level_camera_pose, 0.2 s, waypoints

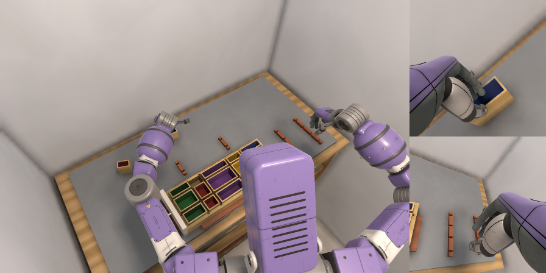R 426 839 634, 0 100 0, -9 0 100, 16, tips 14 34 124, 21 67 125, 4 62 125, -10 40 66. L -170 997 743, 0 100 0, 39 0 -92, 16, tips 15 -31 124, 24 -62 126, 6 -63 125, -10 -40 66. Base. Camera 1104, 0 81 58, 100 0 0
R607710409500600500491500600016t500500500i500500500m500500500r500500500 L457749436500600500539500408016t500500500i500500500m500500500r500500500 B500500500

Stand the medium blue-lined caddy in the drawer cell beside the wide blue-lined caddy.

Rm500500499 L457751436500600500540500408017
